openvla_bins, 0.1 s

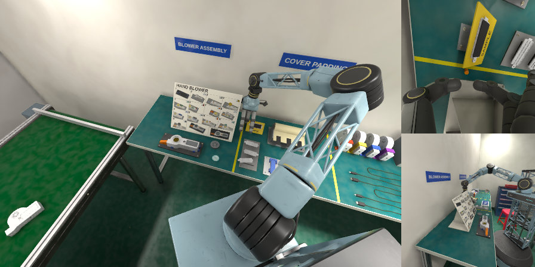R 284 -93 1132, -12 71 69, -12 68 -72, 23, tips 0 -26 158, 30 124 157, 0 20 160, -30 124 157. Camera 1715, 0 -62 -78

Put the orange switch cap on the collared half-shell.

128 128 129 128 129 128 35 128 128 128 128 128 128 128 126 128 128 128 128
